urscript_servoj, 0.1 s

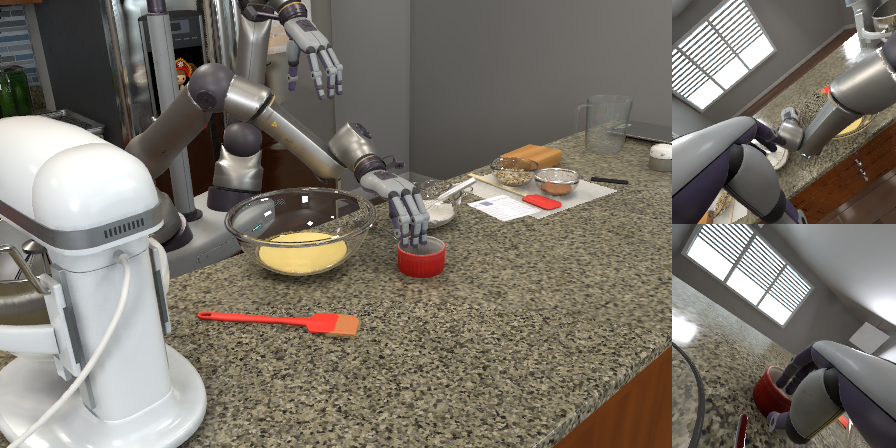R joints -17 47 96 -109 59 127, 710 -161 41, 37 -24 -89, 75 -49 45, 34, tips 17 26 137, 25 76 138, 6 77 137, -14 77 134. L joints -55 11 96 -35 61 41, 392 -2 276, 0 0 -100, -93 37 0, 106, tips 17 12 136, 28 -115 137, 5 -116 138, -18 -116 134. Camera 1148 -1169 542, -47 79 -39, 87 50 -4
servoj([-0.3015, 0.8181, 1.6826, -1.9006, 1.0256, 2.2220]) # right
rq_move(174) # right
set_thumb([0.017, 0.026, 0.137]) # right
set_index([0.025, 0.076, 0.138]) # right
set_middle([0.006, 0.077, 0.137]) # right
set_ring([-0.014, 0.077, 0.134]) # right
servoj([-0.9587, 0.1853, 1.6694, -0.6035, 1.0606, 0.7154]) # left
rq_move(0) # left
set_thumb([0.017, 0.012, 0.136]) # left
set_index([0.028, -0.115, 0.137]) # left
set_middle([0.005, -0.116, 0.138]) # left
set_ring([-0.018, -0.116, 0.134]) # left

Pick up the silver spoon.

servoj([-0.3092, 0.8091, 1.6721, -1.8802, 1.0250, 2.1937]) # right
set_thumb([0.017, 0.026, 0.136]) # right
set_index([0.025, 0.077, 0.138]) # right
set_middle([0.005, 0.076, 0.138]) # right
set_ring([-0.015, 0.077, 0.134]) # right
